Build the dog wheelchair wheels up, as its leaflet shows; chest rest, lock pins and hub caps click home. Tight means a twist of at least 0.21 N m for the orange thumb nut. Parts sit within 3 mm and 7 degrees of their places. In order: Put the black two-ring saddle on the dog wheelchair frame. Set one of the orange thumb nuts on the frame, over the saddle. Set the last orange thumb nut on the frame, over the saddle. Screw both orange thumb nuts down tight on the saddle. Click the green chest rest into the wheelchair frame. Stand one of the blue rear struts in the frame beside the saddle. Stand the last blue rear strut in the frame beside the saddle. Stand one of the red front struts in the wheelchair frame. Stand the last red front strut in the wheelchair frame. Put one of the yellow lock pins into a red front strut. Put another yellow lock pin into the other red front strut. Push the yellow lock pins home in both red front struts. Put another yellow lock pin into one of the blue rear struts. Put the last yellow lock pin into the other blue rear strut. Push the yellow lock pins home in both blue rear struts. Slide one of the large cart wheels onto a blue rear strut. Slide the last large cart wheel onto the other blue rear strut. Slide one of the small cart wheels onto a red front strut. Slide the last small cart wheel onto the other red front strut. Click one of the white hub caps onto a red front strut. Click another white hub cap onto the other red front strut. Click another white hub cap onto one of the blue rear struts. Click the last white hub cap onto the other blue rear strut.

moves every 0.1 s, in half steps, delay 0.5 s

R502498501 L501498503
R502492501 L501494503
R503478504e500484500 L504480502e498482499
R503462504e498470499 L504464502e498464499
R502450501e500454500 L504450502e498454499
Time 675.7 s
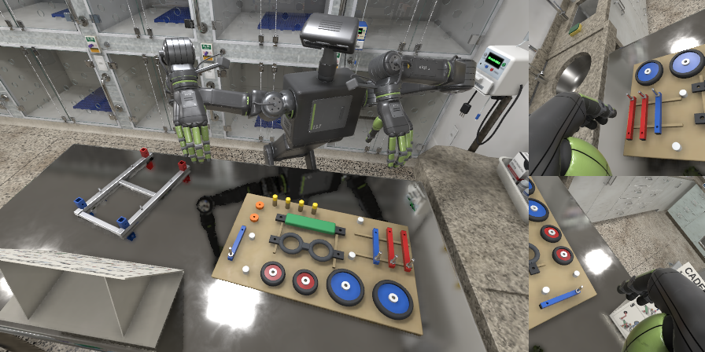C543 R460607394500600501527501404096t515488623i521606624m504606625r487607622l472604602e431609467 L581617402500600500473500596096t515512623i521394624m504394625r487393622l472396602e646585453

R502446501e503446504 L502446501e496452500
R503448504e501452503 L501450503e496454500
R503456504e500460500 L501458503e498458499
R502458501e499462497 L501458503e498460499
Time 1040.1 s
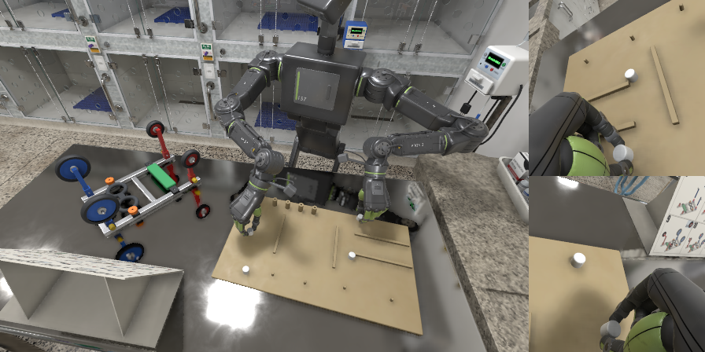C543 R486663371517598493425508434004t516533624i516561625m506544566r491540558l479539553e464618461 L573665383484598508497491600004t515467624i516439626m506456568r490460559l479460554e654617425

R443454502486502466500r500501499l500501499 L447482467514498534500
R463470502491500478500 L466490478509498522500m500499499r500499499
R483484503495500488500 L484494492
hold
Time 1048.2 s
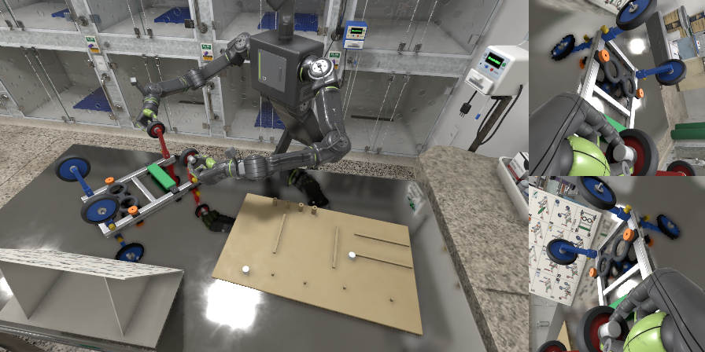C543 R393646473567500426436550442005t516532624i516560625m506545563r490543556l478542550e412650590 L441646424430500571562450561005t515467624i515439625m506455562r490457556l478459551e560639436

Rt501522492i504478490 Lt502478491i504523490
R505496498t501523492i504478490 L499498506t502477491
R506496496 L496498507i504523490
R507496495t502523492l501500500 L496498507t502477491
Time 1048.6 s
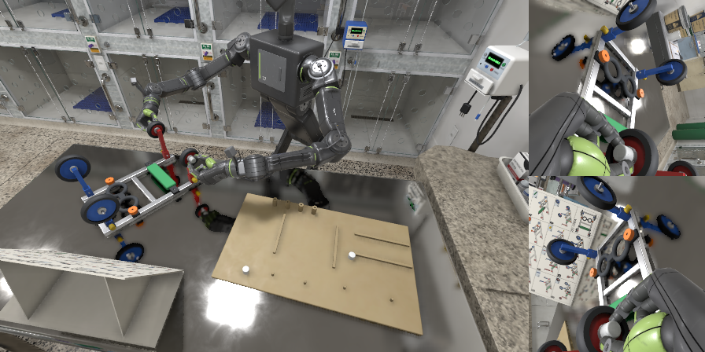C543 R393646473567500426436550442005t516532624i516560625m506545563r490543556l478542550e412650590 L441646424430500571562450561005t515467624i515439625m506455562r490457556l478459551e560639436

R510496494t505523492 L495496511t503477491
R511496492 L494496512t508478492
R513496493t509522492 L494496512t513479492i495521490m500500499
R513496493500500500500
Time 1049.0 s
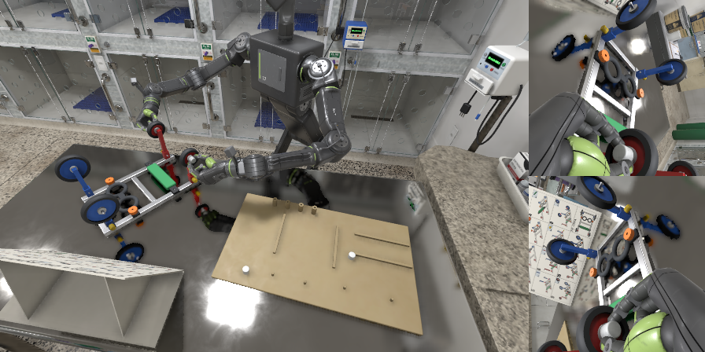C543 R394646473567500426436550442004t513533624i520559625m506545563r490543556l478542551e412650590 L441646424430500571562450561003t514466624i518440625m506455563r490457556l478459551e560639436

Rt511522492 L495498511t516479492
R510496494 Lt519477492i500521491
hold
Rt512522492i498479491 Lt520476491i502520492
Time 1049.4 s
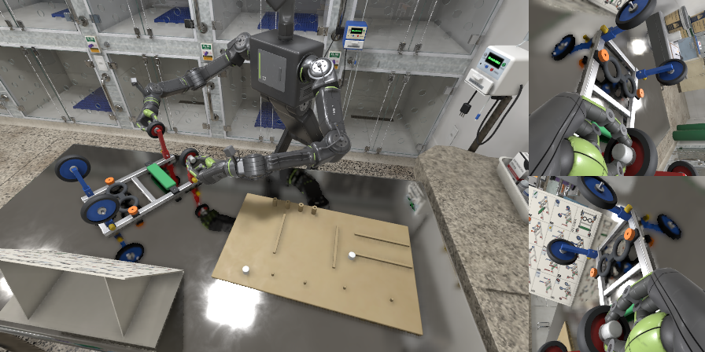C543 R394646472567500426436550442003t511534623i521558624m506545563r490543556l478542551e412650589 L440646425429500571561450561000t507463622i523443625m506455563r490457556l478459551e560639436

Lt520475490i504519492
Rt512523491i495478489
Rt504518493i490488494 Lt514475490i501522491
Rt500515494i495491496 Li499524489
